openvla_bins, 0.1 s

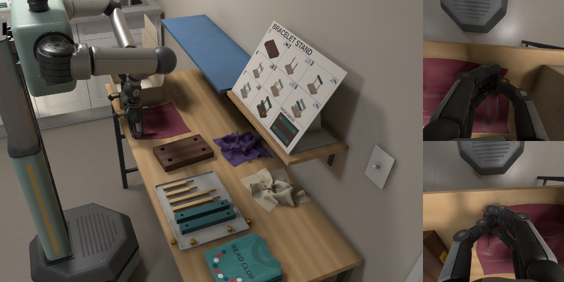R -340 -35 1802, -2 79 61, -41 -56 72, 0, tips 0 -7 145, 23 -3 143, 0 9 148, -23 -2 145. L -398 -130 1922, -3 79 62, -38 -58 72, 0, tips 0 5 145, 23 3 143, 0 -12 148, -23 0 145. Base. Camera 1113, 3 -79 -61

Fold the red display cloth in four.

129 124 124 128 128 128 0 128 128 128 128 128 128 128 128 128 128 128 128 128 124 125 128 128 128 0 128 128 128 128 128 128 128 128 128 128 128 128 128 128 128
